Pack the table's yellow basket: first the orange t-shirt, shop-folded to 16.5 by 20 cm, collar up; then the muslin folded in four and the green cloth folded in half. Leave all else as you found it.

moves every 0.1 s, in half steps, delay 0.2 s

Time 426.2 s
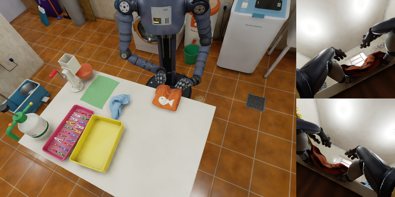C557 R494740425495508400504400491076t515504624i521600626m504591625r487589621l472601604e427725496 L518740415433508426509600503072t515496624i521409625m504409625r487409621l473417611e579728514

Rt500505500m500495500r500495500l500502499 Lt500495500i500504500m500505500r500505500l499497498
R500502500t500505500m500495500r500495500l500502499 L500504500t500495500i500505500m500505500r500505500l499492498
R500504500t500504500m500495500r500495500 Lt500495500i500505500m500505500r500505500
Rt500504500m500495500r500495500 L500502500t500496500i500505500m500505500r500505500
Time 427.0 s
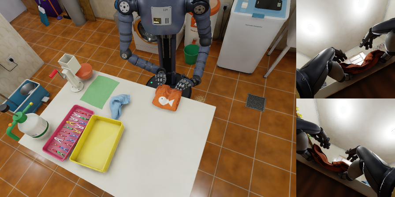C557 R494742425495508400504400491061t515514624i521602625m504579625r488576621l472604602e428725496 L518742415433508426509600503050t515486624i521421625m504422625r487422621l472410609e579728514

R500504500t500502500m500495500r500495500 L500502500t500496500i500505500m500505500r500505500
R499504502t500502500m500495500r500495500 L500504500t500496500i500505500m500505500r500505500
Rt500502500m500495500r500496500 Lt500496500i500505500m500505500r500505500
R500502500t500502500m500495500r500496500 L500504500t500496500i500505500m500505500r500505500
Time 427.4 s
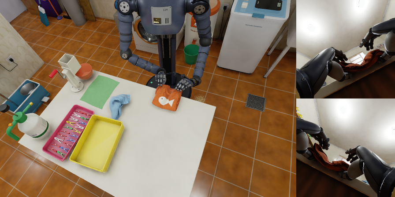C557 R494743425495508400504400491056t515516624i521602625m504572625r488570621l472604602e428725496 L518742415433508426509600503039t515481624i521427625m504428625r487428621l472410609e579728514

R500504500t500497500m500495500r500496500 Lt500496500i500505500m500505500r500505500
R500504500m500495500r500496500 L500502500t500496500i500505500m500505500r500505500
R500504500m500495500r500496500 L498502499t500496500i500506500m500505500r500505500
Rm500495500r500496500 L498504501t500496500i500506500m500505500r500505500
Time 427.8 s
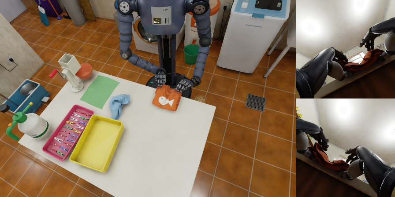C557 R494743425495508400504400491054t515515624i521602625m504566625r488565621l472604602e428726496 L518743414433508426509600503028t515477624i521433626m504434625r487434621l472410609e578728513

R500502500m500495500r500496500 L499504502t500496500i500506500m500505500r500505500
R500502500m500495500r500496500 Lt500496500i500506500m500505500r500505500
R500502500m499495500r500496500 Lt500495500i500506500m500505500r500505500
Rm499495500r500496500 Lt500495500i500506500m500505500r500505500
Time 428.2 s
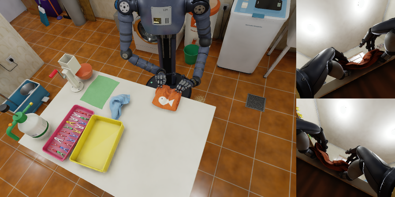C557 R494744425495508400504400491052t515514624i521602625m505560625r488560621l472604602e429726496 L518744415433508426509600503017t515473625i521440626m504440625r487440622l472410609e578728513

Rm500495500r500495500 Lt500495500i500506500m500506500r500505500
Rm500495500r500495500 Lt500495500i500507500m500506500r500505500
Rm500495500r500495500 Lt499494500i500508499m500506500r500505500
Rm500495500r500495500 Lt499493499i500508498m500507499r500506500
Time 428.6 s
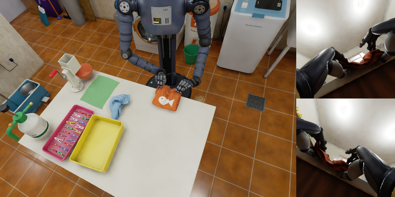C557 R494744425495508400504400491049t515514624i521602625m504554625r488555622l472604602e429726496 L518744415433508426509600503008t516469625i521445627m504446626r487446622l472410609e578728513

Rm500494500r500495500 Lt500495499i500505499m500503499r500506500
Rt500507500i500498501m500498499r499511501 Lt501481494i499512496m501506497
Rt501521497i500490503m501496497r500521500l500499500 Lt503469487i498519492m501509494l501501500
Rt502534491i499482503m501493495l500499501 Lt504460481i497523489m501512493
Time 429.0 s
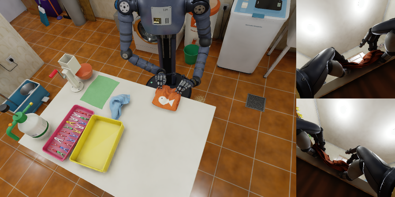C557 R494744425495508400504400491045t515515624i521602626m504548626r487552622l472604602e429726496 L518744415433508426509600503005t515469626i521449626m504449627r487452622l472410609e578728513

Rt503533489i499481502m501490495r501509499 Li497522489l500502501
Ri499485500m501490496r500499500 Lt504462482l500502501
Ri500491499m501488495r500496500
Rt499512495i500494498r500495500 Ll500501500
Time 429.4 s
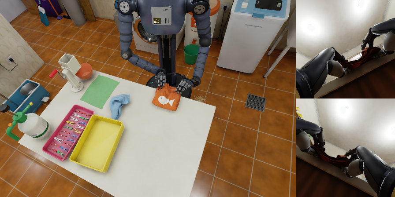C557 R494744425495508400504400491007t519543618i520581628m503549626r488569622l472603603e429726496 L518744415433508426509600503003t516467625i522448626m503449626r487452622l472411609e578728513

Rt499516494i500487495r500491500 Ll500499500
Rt498516495i500489496r500488500
Ri500493497
Ri500496499
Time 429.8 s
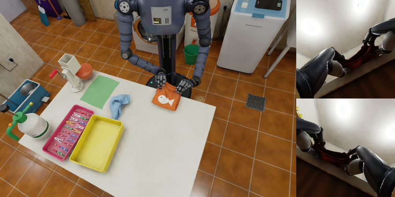C557 R494744425495508400504400491000t521552617i520570625m504547625r488560622l472603603e429726496 L518744415433508426509600503003t516466625i522448626m503449626r487452622l472413610e578728513

hold
Rt497510494
hold
Ri500494499r500499500
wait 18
R500494500502500499500 L500494500504500499500
R500484500507500496500 L501486498507500498500
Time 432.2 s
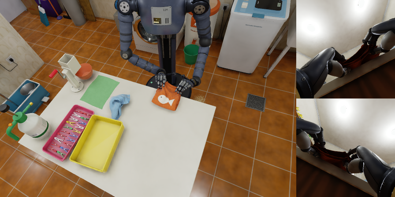C557 R494744425495508400504400491000t522554617i520572625m504547625r488553622l472603603e429726496 L518744415433508426509600503003t516466625i522448626m503449626r487452622l472412610e578728513

R498474499512500495500 L499476498512500495500
R499468498516500494500 L499468498517500493500
R496462493521500492500 L497460495521500492500
R495456490522500490500e470490497 L497456491524500490500
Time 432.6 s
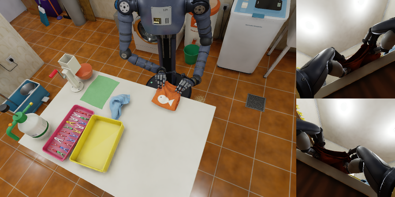C557 R494741425495515401501401485000t522554617i520572625m504546625r488553622l472603603e425725497 L518740414433515427511599510003t516466625i522448626m503449626r487452622l472412610e582727517

R493452488522500490500 L494452486524500490500
R493452483524500490500 L491452483524500490500
R490452478524500489500 L490452478524500490500
R487450475524500489500 L489452474524500490500
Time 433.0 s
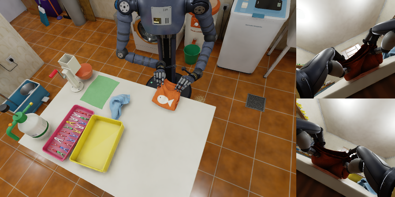C557 R493732423497532405494405468000t522554617i520572625m504545625r488553622l472603603e419723497 L517731412435532432518595527003t516466625i522448626m503449626r487452622l472412610e591723517

R486450471524500490500 L486452471524500490500
R483450468524500490500e486486479 L485450468524500490500
R482452463524498490500 L483452466524498490500
R481450461522498490500 L482452463524498490500
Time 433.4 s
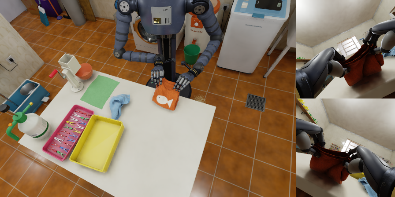C557 R490722417500549413487414451000t522554617i520572625m504545625r488553622l472603603e415721494 L514722406437548439525587543003t516467625i522448626m503449626r487452622l472412610e601719506

R479452460522498490500 L481452461524496490500
R477452458521496492500 L482452461522496490500
R479450460519496493500e485472460 L481452465519496491500
R480450463517496493500e486470458 L481452467517496493500
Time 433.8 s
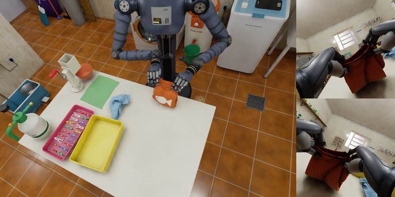C557 R486712409506563423482424437000t522554617i520572625m504545624r488553622l472603603e413717488 L510712399442563448529576558003t515467625i522448626m503449626r487452622l472412610e606712486

R479448465517496493500e487470459 L482448469517496493500
R481446467516496494500e491470462 L483446472516496494500
R482444471514496496500e491468462 L483444474514496494500
R481444473512496495500t497510494e493466462 L483446474512496495500
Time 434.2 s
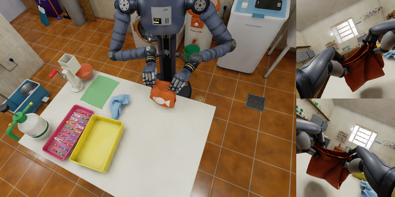C557 R482701401512572432481434427000t522554617i520572625m504545624r488553622l472603603e410710479 L507701392448572455532566568003t515467625i522448626m503449626r487452622l472412610e604706469

R482450476509496497500e493468467 L486450479509496497500
R486456479509498497500 L488456484509498498500
R490466486507498498500 L491466489507498498500
R494476492 L494476492
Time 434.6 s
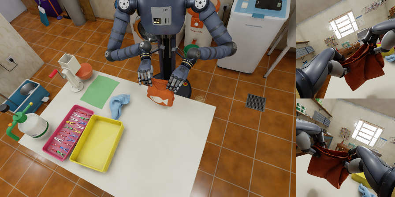C557 R479690396516577439481441421000t522554617i520572625m504544624r488553622l472603603e408704472 L503691387451577460531559575003t515467625i522448626m503449626r487452622l472412610e600701457

R497488497 L497486497
hold
hold
R500500500
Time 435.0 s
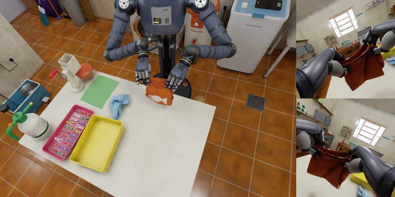C557 R477686394517579441482443420000t522554617i520572625m504544624r488553622l472603603e408702470 L502686386452579461531557576003t515467625i522449626m503449626r487452622l472412610e598699454

hold
hold
L500500500
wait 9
B502500499
B510500491
B524499476
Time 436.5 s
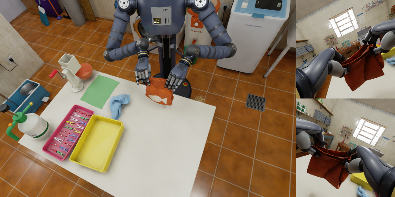C557 R477686394517579441482443420000t522554617i520572625m504544624r488553622l472603603e408702470 L502686385452579461531557576003t515467625i522449626m503449626r487452622l472412610e598699454

R496502493502500499500 B540499461
R491506487 L491508487502500499500 B551498452
Ri500494499 B555497447
L495502496 B553497448
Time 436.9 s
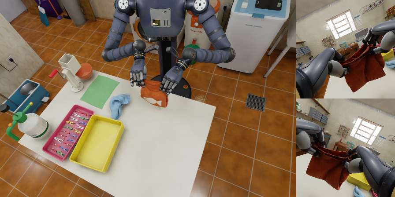C557 R465685386512579440475443421000t522555617i520572625m504544624r488553622l472603603e400702465 L489686375449578465537557573003t515467625i522449626m503449626r487452622l472412610e587699430

B546498457
R503494511 B534499469
B518499483
R506496506 L509496505
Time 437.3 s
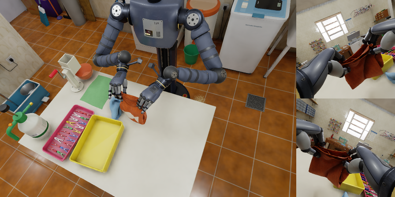C557 R438687370504579439464444425000t522555616i520572625m504544624r488553622l472603603e387702460 L460687356445579473548556568003t515467625i522449626m503449626r487452622l472412610e568699400

L510494507
hold
hold
R497502495500500500500
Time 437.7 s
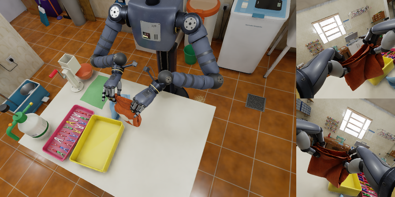C557 R436686370502579439463444426000t522555616i520572625m504544624r488553622l472603603e387702460 L458686355444579474549557567003t516467625i522449626m503449626r487452622l472412610e567699399

hold
hold
hold
hold
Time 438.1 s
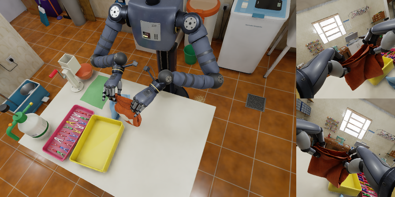C557 R435686369502579439463444426000t522555616i520572625m504544624r488553622l472603603e387702460 L457687355444579474549556567003t516467625i522449626m503449626r487452622l472412610e567699399

B500500500
hold
hold
hold
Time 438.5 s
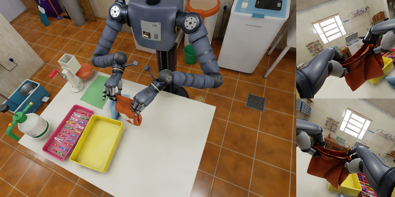C557 R436686369502579439463444426000t522555616i520572625m504544624r488553622l472603603e387702460 L458686355444579474549556567003t516467625i522449626m503449626r487452622l472412610e567699399

hold
hold
hold
hold
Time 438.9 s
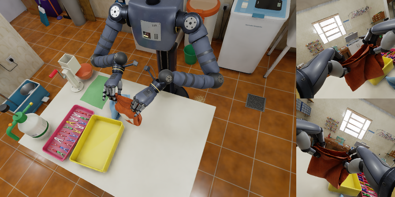C557 R436686369502579439463444426000t522555616i520572625m504544624r488553622l472603603e387702460 L458686355444579474549556567003t516467625i522449626m503449626r487452622l472412610e567699399

hold
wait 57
R491498495 L490500497500498500500
R478498489500498500500 L481498492
R463498483498496501500 L469498486498496499500
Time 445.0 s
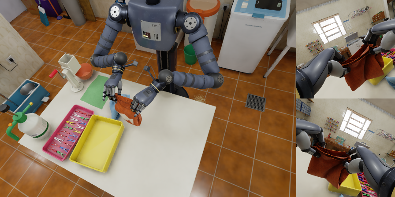C557 R436686369502579439463444426000t522555616i520572625m504544624r488553622l472603603e387702460 L458686355444579474549556567003t516467625i522449626m503449626r487452622l472412610e566699399

R453498475498494501500 L458496479498494501500
R445498469498492501500 L447498474498492501500
R440498465498492501500 L444498471498492501500
R438500462496492501500 L442498470496492501500
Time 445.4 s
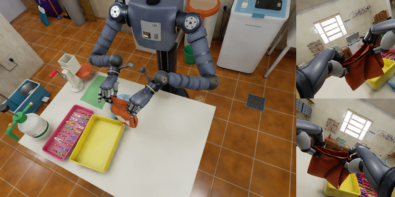C557 R428685365504578438466443426000t522555616i520572625m504544624r488553622l472603603e381699464 L450686351445578471546557568003t516467625i522449626m503449626r487452622l472412610e556701396

R439498461496492501500e468474517 L443498468495492503500
R439498459496492501500 L443498466495490503500
R440498457496492501500 L446500465495490503500
R442500457495490503500 L446500465495492503500
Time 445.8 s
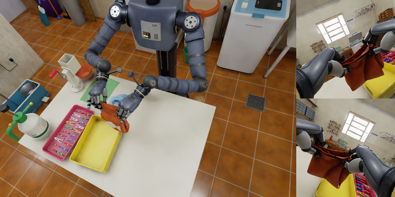C557 R414685356507577436471441425000t522555616i520572625m504544624r488553622l472603603e375694467 L437686344446577466541560569003t515467625i522449626m503449626r487452622l472412610e541702395

R441502459495490503500 L446502465496492501500
R441504459496490501500 L445502467496490501500
R442504457496492501500 L443504466495490503500e437488502
R442504455493492502500 L444504464495490503500e441484501
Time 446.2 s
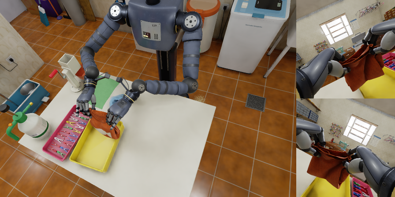C557 R402686347510575435477438425000t522555616i520572625m504544624r488553622l472603603e371688467 L426686336447575460536562570003t515467625i522449626m503449626r487452622l472412610e527701395

R445506454493492502500 L449504462495490503500
R449508449493492502500 L455506457493492502500
R456508445493494502500 L458508452493494504500
R465510441491498502500 L466510446491496503500
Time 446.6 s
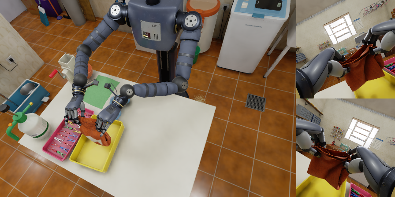C557 R389687337514572432483435426000t523555616i520572625m504544624r488553622l472603603e369682463 L414687328449573454530565570003t515467625i522449626m503449626r487452622l472412610e514697395

R473516437491500503500 L474516440489498503500e466468494
R479526437489500503500 L481524438488498505500e475460486
R483532440486500504500 L485532439488498505500e474462490
R487542452488500505500 L490540451488500505500e469474499
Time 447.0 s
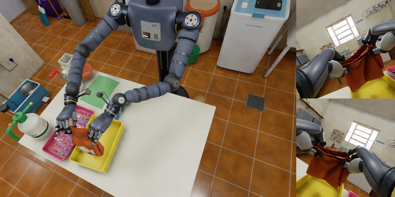C557 R382690324514568428486430430000t523555616i520572625m504544624r488553622l472603603e374675453 L406690316449568448527571565003t515466625i522449626m503449626r487452622l472412610e506690394

R490548465491500503500 L493546462489500503500e464480508
R492550477491502502500 L493550475491500502500e462482514
R496552486 L496552486495500503500e465480512
R498548493498500501500 L498548493498500501500e470480508
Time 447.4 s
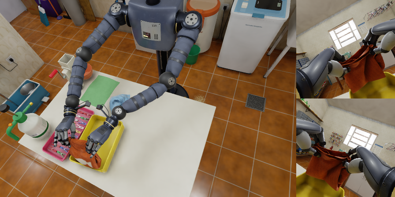C557 R379699314513562423488424436000t523555616i520572625m504544624r488553622l472603603e382674443 L404699306447562442525576560003t515466625i522449626m503449626r487452622l472412610e499684396

R499534496498500501500 L499532498498500501500e477480506
R501520498 L501518498
hold
hold
